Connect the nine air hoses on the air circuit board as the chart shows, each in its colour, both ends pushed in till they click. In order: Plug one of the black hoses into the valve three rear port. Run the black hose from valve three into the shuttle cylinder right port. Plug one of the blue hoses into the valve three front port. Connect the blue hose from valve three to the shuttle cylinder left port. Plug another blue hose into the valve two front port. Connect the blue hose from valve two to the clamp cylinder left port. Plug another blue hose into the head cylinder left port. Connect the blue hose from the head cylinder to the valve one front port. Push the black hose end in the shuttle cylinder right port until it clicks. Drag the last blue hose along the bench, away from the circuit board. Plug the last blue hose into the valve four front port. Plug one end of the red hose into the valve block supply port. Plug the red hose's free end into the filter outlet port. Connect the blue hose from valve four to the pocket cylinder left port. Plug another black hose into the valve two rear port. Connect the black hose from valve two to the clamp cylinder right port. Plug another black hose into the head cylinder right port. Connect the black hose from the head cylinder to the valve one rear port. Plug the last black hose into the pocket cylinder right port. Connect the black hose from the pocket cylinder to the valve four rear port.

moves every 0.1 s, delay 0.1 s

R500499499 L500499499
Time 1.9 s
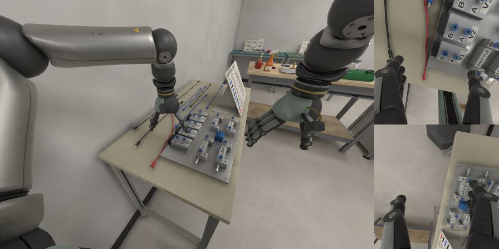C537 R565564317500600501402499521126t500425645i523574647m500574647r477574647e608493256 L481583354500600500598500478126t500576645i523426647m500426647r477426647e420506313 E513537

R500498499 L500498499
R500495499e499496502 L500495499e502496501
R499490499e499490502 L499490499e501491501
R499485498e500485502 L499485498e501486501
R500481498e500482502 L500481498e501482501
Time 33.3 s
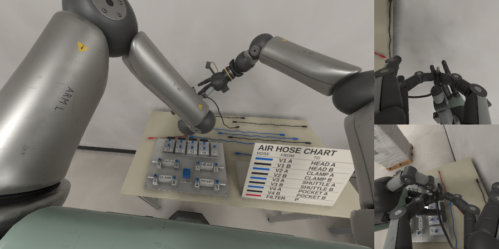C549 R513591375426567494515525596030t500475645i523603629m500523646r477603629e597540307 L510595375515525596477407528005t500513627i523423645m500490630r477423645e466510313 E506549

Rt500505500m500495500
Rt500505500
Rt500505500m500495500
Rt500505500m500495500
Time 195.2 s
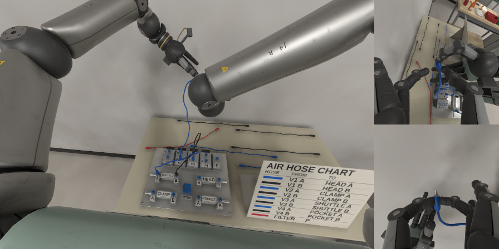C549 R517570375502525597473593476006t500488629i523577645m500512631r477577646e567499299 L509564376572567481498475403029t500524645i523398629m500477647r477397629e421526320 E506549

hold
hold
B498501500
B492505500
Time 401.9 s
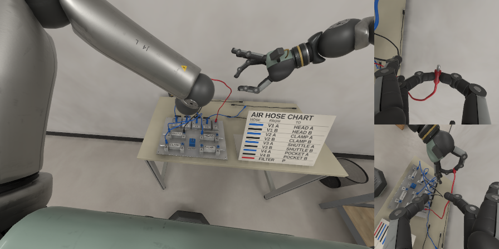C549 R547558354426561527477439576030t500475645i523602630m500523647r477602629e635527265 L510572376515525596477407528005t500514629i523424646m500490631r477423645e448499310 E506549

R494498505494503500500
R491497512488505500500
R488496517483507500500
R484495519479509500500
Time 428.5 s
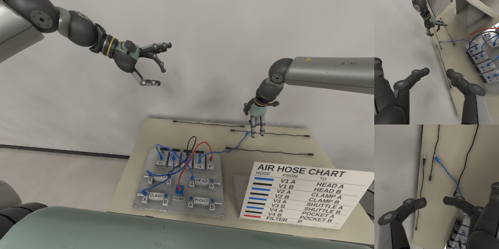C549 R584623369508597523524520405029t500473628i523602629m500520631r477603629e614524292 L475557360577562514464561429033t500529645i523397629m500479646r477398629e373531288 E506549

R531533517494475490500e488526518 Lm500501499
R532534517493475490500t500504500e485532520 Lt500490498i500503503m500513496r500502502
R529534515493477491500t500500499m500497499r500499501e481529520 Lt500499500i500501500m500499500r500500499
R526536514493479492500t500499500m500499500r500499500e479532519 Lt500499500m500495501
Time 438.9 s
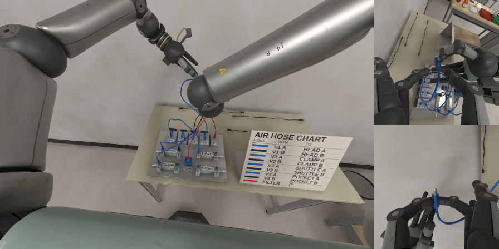C549 R516571375502525597473593476006t500486629i523578645m500510631r477579645e565498298 L509565376572567481498475403030t500525645i523399631m500478646r477397629e419525320 E506549

B459507500
B471505500
B484503500
hold
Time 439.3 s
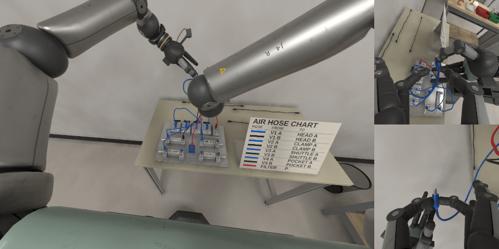C549 R516570376502525597473593476006t500486629i523578645m500510631r477579645e565498299 L509564376572567482498475403030t500525645i523399631m500478646r477397629e420525321 E506549

hold
hold
hold
hold
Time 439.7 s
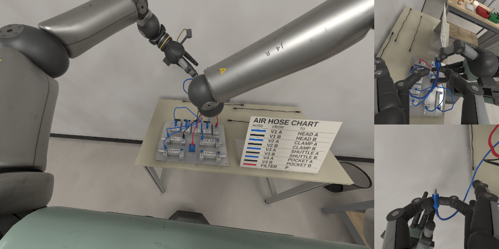C549 R516572375502526597473593476006t500486629i523578645m500510631r477579645e565498297 L509565376572567481498474403030t500525645i523399631m500478646r477397629e419525319 E506549

hold
hold
hold
hold
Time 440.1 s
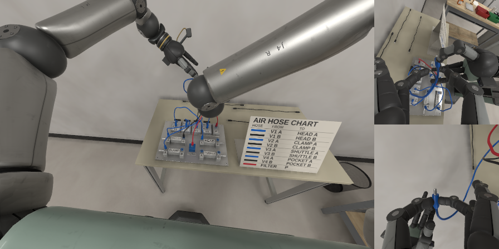C549 R516571375501525597473593476006t500486629i523578645m500510631r477579645e565498299 L509564375572567481498475403030t500525645i523399631m500478646r477397629e419525320 E506549

hold
hold
hold
L502501497
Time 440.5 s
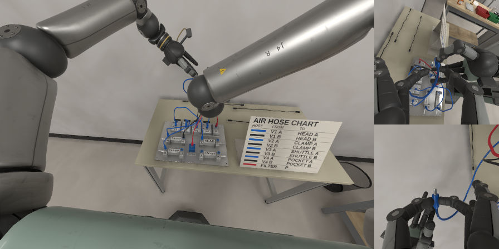C549 R516571375502525597473593476006t500486629i523578645m500510631r477579645e565498298 L509565375572567481498475403030t500525645i523399631m500478646r477397629e419525319 E506549

L506504497
L510507497
L512508497
L511507497
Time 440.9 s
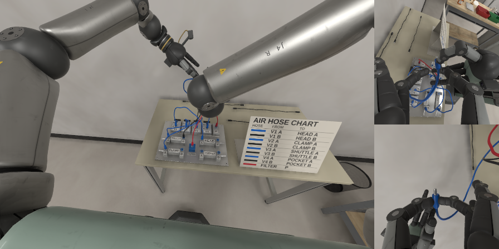C549 R516571375502525597473593476006t500486629i523578645m500510631r477579645e565498298 L511566375572567481498475403030t500525645i523399631m500478646r477397629e420526320 E506549

L509506496
L506505496
L504503497
hold
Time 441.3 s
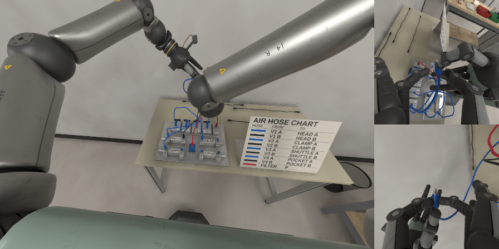C549 R516571375502525597473593476006t500486629i523578645m500510631r477579645e564498298 L514569374572567481498475403030t500525645i523399631m500478646r477397629e421529321 E506549

L501500498
Lt500498500i500498498m500501500
Lt500495500m500504500
Lt500495500
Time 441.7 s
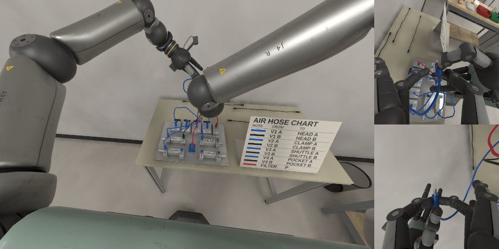C549 R516571375502525597473593476006t500486629i523578645m500510631r477579645e565498298 L515570374572567481498475403029t500525645i523399631m500478646r477397629e421529321 E506549

Lt500495500i500498498m500504500
Lt500495500m500504500
Lt500495500m500504500
Lt500495500m500504500
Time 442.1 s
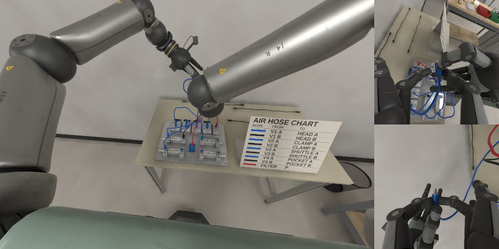C549 R516571375502525597473593476006t500486629i523578645m500510631r477579645e565498298 L515570374572567481498475403020t500519645i523400631m500482646r477397629e421529321 E506549

Lt500501500m500504501
Lm500504500
Lt500501499m500505500
L501499498m500506500
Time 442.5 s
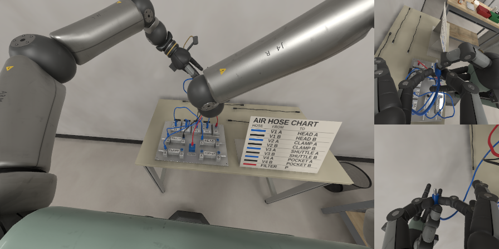C549 R516571375502525597473593476006t500486629i523578645m500510631r477579645e565498298 L515570374572567481498475403014t500519645i523400631m500486647r477397629e421529321 E506549

Lm500505500
Lm500505500
Lt500496499i500498498m500505497r500501501
Lt500491497i500501501m500512494r500506505
Lt500487495i500505504m500517490
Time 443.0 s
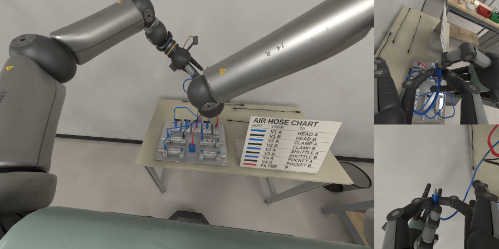C549 R516571375502525597473593476006t500486629i523578645m500510631r477579645e565498298 L515570374572567481498475403010t500519645i523400631m500491647r477397629e421529321 E506549

Li500507505m500517491r500506505
Lt500488495i500507506m500518491r500506505
Li500507505r500506505
Lt500487496i500507504m500519491r500507505
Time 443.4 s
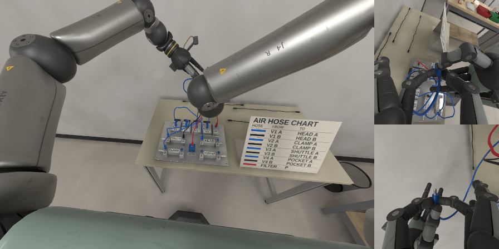C549 R516571375502525597473593476006t500486629i523578645m500510631r477579645e565497298 L515570374572567481498475403007t500517644i523406636m500492646r477403634e421529321 E506549

Lt500487495i500507504r500507504
Li500505503m500520490r500506504
Li500507504r500507504
Lt500487495m500521489r500507504
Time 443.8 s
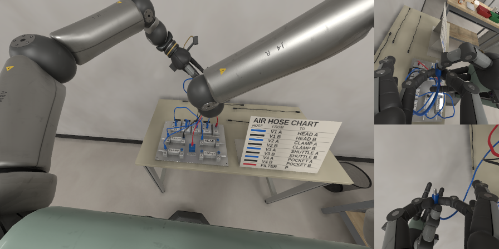C549 R516571375502525597473593476006t500486629i523578645m500510631r477579645e565498298 L515570374572567481498475403007t500517644i523414641m500492646r477412640e421529321 E506549

L500498498i500504502r500505503
Lt500486494i500502501m500522488r500504502
Li500502500r500503501
hold
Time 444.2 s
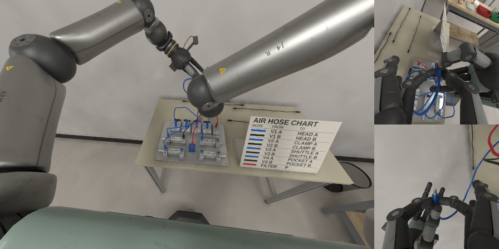C549 R516571375502525597473593476006t500486629i523578645m500510631r477579645e565497298 L515570374572567481498475403007t500517644i523420644m500492646r477419644e421529321 E506549

Lt500485494i500502501m500523488r500502501
Rt500509495m500486492 Lm500524487r500502501
Rt500500499m500499500 Li500501501
Rt500499500m500501500
Rt500499500
Rt500499500m500501500
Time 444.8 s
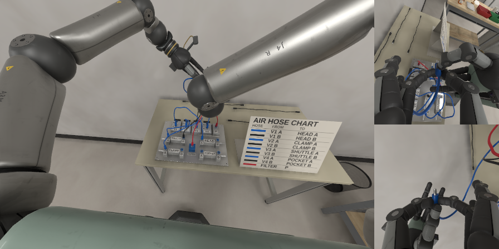C549 R516571375502525597473593476007t500485629i523578645m500510631r477579645e565497298 L515570374572567481498475403007t500516644i523422645m500492646r477422645e421529321 E506549

Rt500499500m500501500
Rt500495500i500502499m500506500r500502499
Rt500491500i500513493m500509500r500512493
Rt500487499i500514492m500511499r500517490
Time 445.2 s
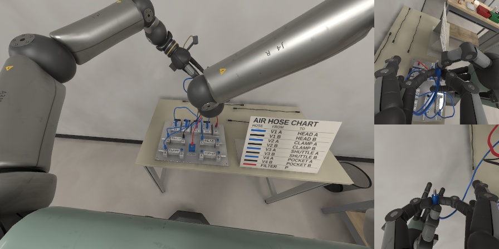C549 R516571375502525597473593476011t500483629i523579645m500512631r477579645e565498298 L515570374572567481498475403007t500516644i523422645m500492646r477422645e421529321 E506549

Rt500491499i500514492r500517489
Rt500497500i500510493r500512491
Rt500501500i500509493r500508493
Rt500502501i500507494r500506495
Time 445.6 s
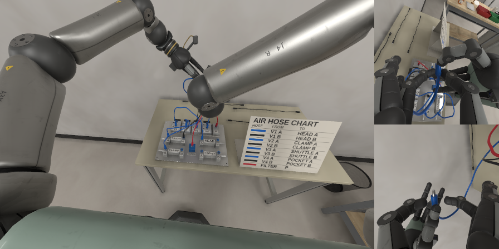C549 R516571375502525597473593476031t500473628i523594636m500522631r477596634e565498298 L515570374572566481498475403007t500516644i523422645m500492646r477422645e421529321 E506549

hold
Ri500504496
Ri500503498
hold
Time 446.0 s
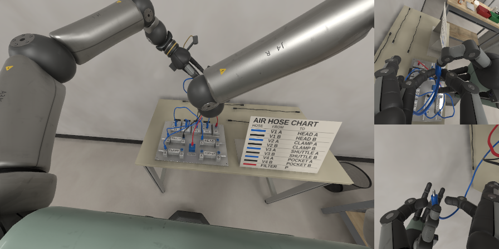C549 R516571375501525597473593476030t500475629i523598633m500523630r477603629e565498298 L515570374572566481498475403007t500516644i523422645m500492646r477422645e421529321 E506549

R501499498i500504496
R504500497i500503497
R509501496
R518502495
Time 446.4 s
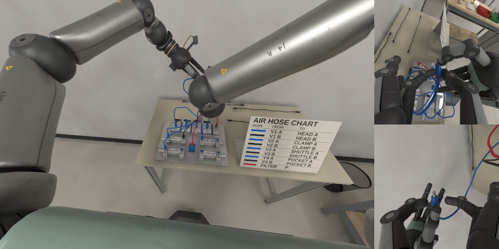C549 R517571375501525597473593476030t500475629i523601630m500523630r477602629e565498298 L515570374572566481498475403007t500516644i523422645m500492646r477422645e421529321 E506549

R529502494i500501499
R539498492e541497489 L503499496501501501500
R549491490e562500481 L505499493503504502500
R551485486498503500500e566503476 L510498488506510505500
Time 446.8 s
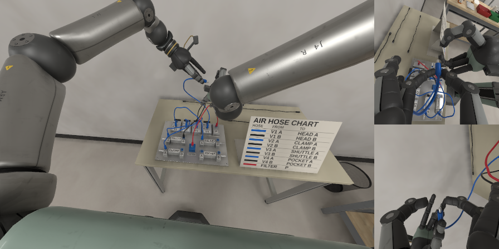C549 R531571373502525597473593476030t500475629i523602629m500523630r477602629e577497295 L515570374572567481497476403007t500516644i523422645m500492646r477422645e421529321 E506549

R548481482495507499500 L516497482509515507500
R540481475491512499500e513480473 L520496476512520509500
R529484468488517499500e481464473 L519496473514522511500
R523486464484520499500e467457467 L517496473515524511500
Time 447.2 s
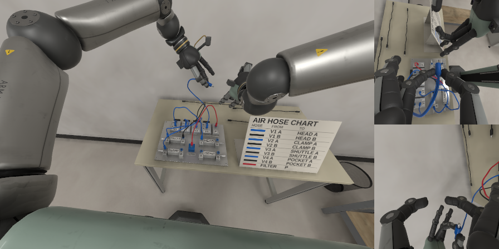C549 R550564365514534593471591471030t500475629i523603629m500523630r477602629e594493284 L521569366558578475475488404006t500516644i523422645m500492646r477422645e429520320 E506549

R522487464481521501500e479468468 L513497473514524511500
R524488467480521504500e501484474 L509497475514523512500
R527489473479519508500e515495479 L504499478514523513500
R528490479478516511500e524502483 L498501480513523513500
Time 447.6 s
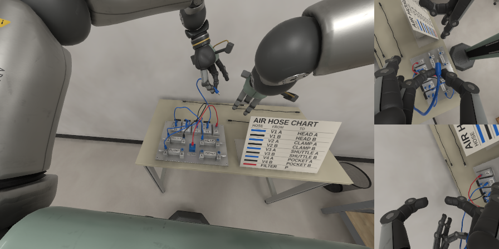C549 R562560350536558573458580457030t500475629i523603629m500523630r477602629e589480270 L527569356534591477443501418006t500516644i523422645m500492646r477422645e447506315 E506549

R528489484478514514500 L493501481513523513500
R526489488480511517500 L490502482513523512500
R526488489481508520500 L489502483514523511500
R527489489483506522500 L490504485515522509500
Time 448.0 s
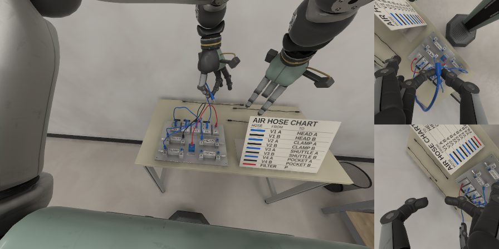C549 R573556344530585544434552446030t500475629i523603629m500523630r477602629e601482262 L522570349510599488418502442006t500516644i523422645m500492646r477422645e455495306 E506549

R528489489486504524500 L491505488517522508500e497482482
R529490491489502526500 L492506489517523507500e494483483
R529491493492501527500 L493507489517523506500e491486486
R529491498494500528500 L494508488517524504500e487488488
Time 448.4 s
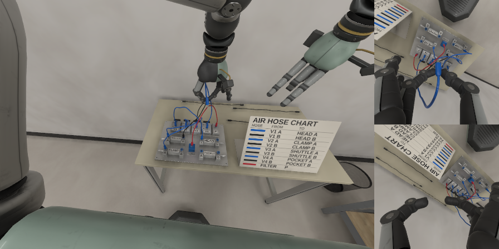C549 R586552340497597525420512442030t500475629i523603629m500523630r477602629e617492256 L519573345499599512403502474006t500516644i523422645m500492646r477422645e454487298 E506549

R528492504497499528500 L495509485516524502500e483490490
R527492509501498528500 L495511482515524500500e480492492
R527493512504498528500 L496513480514524499500e480494494
R527494513506498528500 L497519480513523498500e484498499
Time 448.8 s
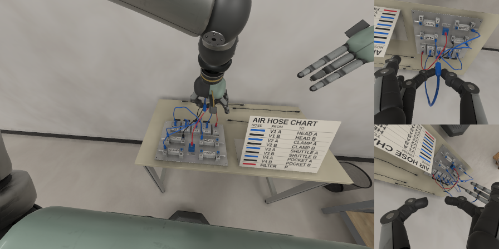C549 R598549342456587521424476440030t500475629i523603629m500523630r477602629e627503253 L517578339505594534401501511006t500516644i523422645m500492646r477422645e446482293 E506549

R524495513507498525500 L498526485510518498500e493504506
R520496512507499520500 L499538490506511499500e505512515
R513497508505499513500 L499549496503505500500e517519522
R506498504503500507500 L499556499501502500500e523526527
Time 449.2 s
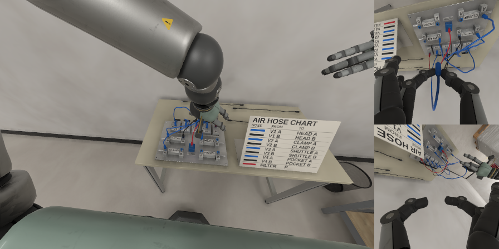C549 R608547348429565526437458435030t500475629i523603629m500523630r477602629e632511256 L517591334515589544406500533006t500516644i523422645m500492646r477422645e443483296 E506549

R500498501502500503500 L499558501e525530528
L498559501e526534527
L499558502e525538526
L500556503e523540524
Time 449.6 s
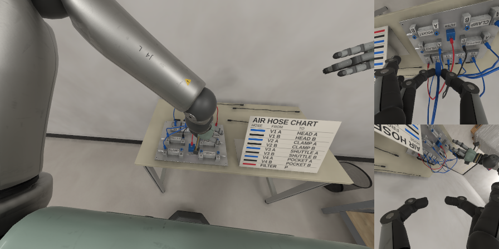C549 R609546349426561527439457433030t500475629i523603629m500523630r477602629e633513256 L517617334516589544406500534006t500516644i523422645m500492646r477422645e453496306 E506549

L500552505e519541522
L501545506e507545524
L501536506e500543521
L499526505e495535516
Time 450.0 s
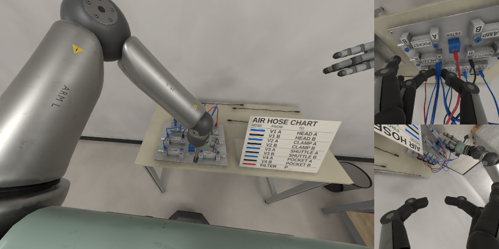C549 R609546349426561528439457433030t500475629i523603629m500523630r477602629e633513256 L518638337516588544406500534006t500516644i523422645m500492646r477422645e460514317 E506549

L499517503e495526511
L500508501e497515506
Le500507502
L499499499
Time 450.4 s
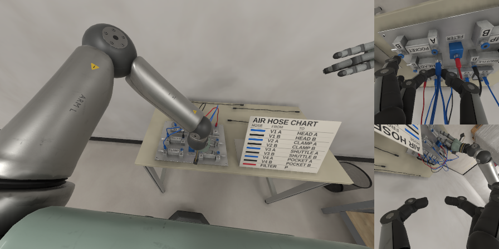C549 R609546349426561528439457433030t500475629i523603629m500523630r477602629e633513256 L519645338516588544406500534006t500516644i523422645m500492646r477422645e459525321 E506549

hold
hold
R498499499
hold
L498500500
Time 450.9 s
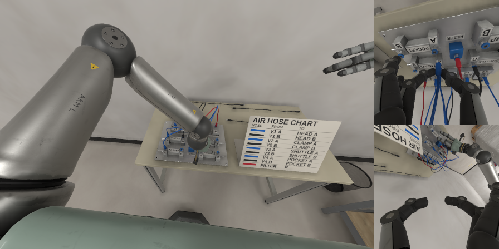C549 R609546349426561527439457433030t500475629i523603629m500523630r477602629e633513256 L519645338516588544406500534006t500516644i523422645m500492646r477422645e458525322 E506549

hold
L498499499
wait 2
L500501498
L501502497
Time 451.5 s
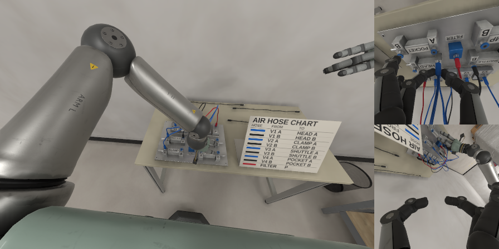C549 R609546349426561527439457433030t500475629i523603629m500523630r477602629e633513256 L518645338516588544406500534006t500516644i523422645m500492646r477422645e458525322 E506549

L502504495
L503505494
L503505494
L502503496
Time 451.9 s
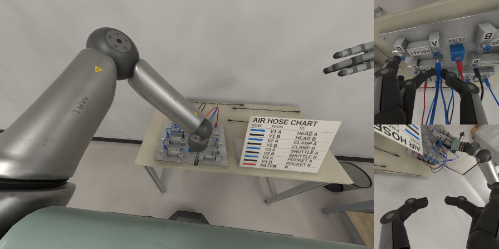C549 R609546349426561527439457433030t500475629i523603629m500523630r477602629e633513256 L520647337516588544406500534006t500516644i523422645m500492646r477422645e460527322 E506549

L500501498
L499500499
hold
hold
L499500499
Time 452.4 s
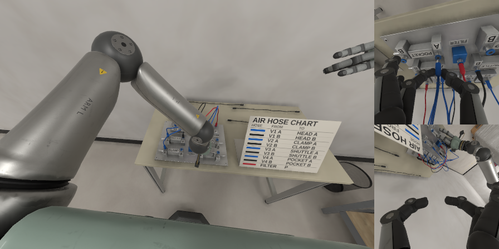C549 R609546349426561527439457433030t500475629i523603629m500523630r477602629e633513256 L521648336516588544406500534006t500516644i523422645m500492646r477422645e461528322 E506549

L499502498
L499504498
L498504499
L498503499
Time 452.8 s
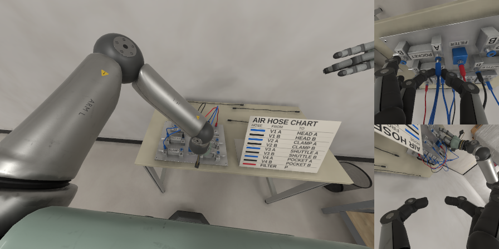C549 R609546349426561527439457433030t500475629i523603629m500523630r477602629e633513256 L521650336516588544406500534006t500516644i523422645m500492646r477422645e461529322 E506549

L499502499e497509503
L499501499
Lt500490496i500501500m500513493r500501500
Lt500488495m500515492
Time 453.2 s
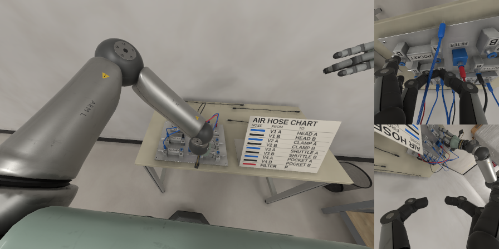C549 R609546349426561527439457433030t500475629i523603629m500523630r477602629e633513256 L520651336516588544406500534000t500512643i523422645m500500643r477422645e460531323 E506549

Lt500501502i500475484m500496504r500475484
Lt500499502m500498504
Lm500499503
L499500499t500496501m500503501
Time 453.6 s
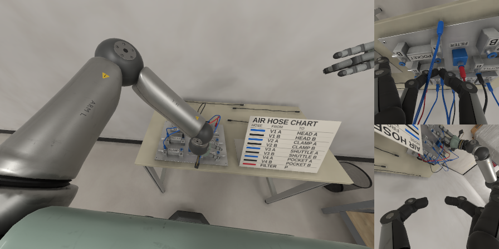C549 R609546349426561527439457433030t500475629i523603629m500523630r477602629e633513256 L520651336516588544406500534000t500513645i523402633m500497646r477402633e460531323 E506549

Lt500501500m500491500
Lt500505500m500488500
Lt500508499m500485499
Lt500511500m500486500
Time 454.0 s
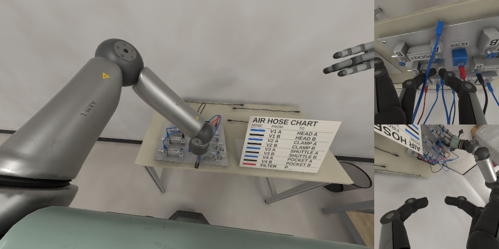C549 R609546349426561527439457433030t500475629i523603629m500523630r477602629e633513256 L521651336516588544406501534007t500514645i523398630m500490647r477398629e460531323 E506549

Lt500509500m500489500
hold
Lm500497500
hold
